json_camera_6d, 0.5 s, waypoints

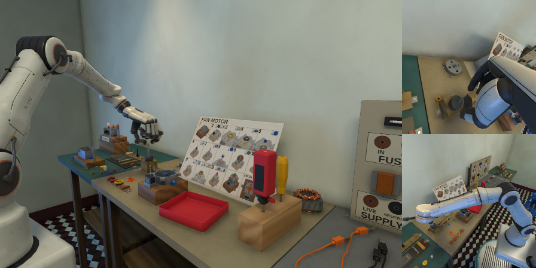R -248 51 1125, 10 98 16, 99 -9 -5, 5, tips 25 47 155, 26 86 156, 9 61 105, -14 57 94, -30 56 84. Base. Camera 366, -1 -99 -17
{"arm": {"position": [-0.248, 0.051, 1.125], "rotation": [0.032, -0.168, 0.985, 0.995, -0.093, -0.048], "gripper": 0.005, "thumb": [0.025, 0.047, 0.155], "index": [0.026, 0.086, 0.156], "middle": [0.009, 0.061, 0.105], "ring": [-0.014, 0.057, 0.094], "little": [-0.030, 0.056, 0.084]}, "base": [0.000, 0.000, 0.000]}

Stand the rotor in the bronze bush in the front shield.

{"arm": {"position": [-0.248, 0.070, 1.128], "rotation": [0.031, -0.171, 0.985, 0.994, -0.094, -0.047], "gripper": 0.005, "thumb": [0.025, 0.048, 0.155], "index": [0.025, 0.086, 0.156], "middle": [0.008, 0.062, 0.105], "ring": [-0.014, 0.058, 0.093], "little": [-0.030, 0.056, 0.085]}, "base": [0.000, 0.000, 0.000]}
